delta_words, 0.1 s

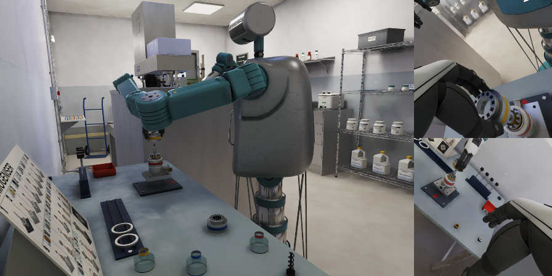R 11 45 1408, 0 100 0, -89 0 -45, 96, tips 15 -12 123, 21 106 124, 4 106 125. L -219 171 1079, 0 100 -1, -63 -1 -78, 50, tips 15 -12 125, 24 -77 126, 6 -77 126. Base. Camera 393, -1 18 98, 100 3 0

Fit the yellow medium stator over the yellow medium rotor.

R right 0t500500500i500500500m500500500 L down 5 tipaway 0 close 14t501479497i498511499m500511498
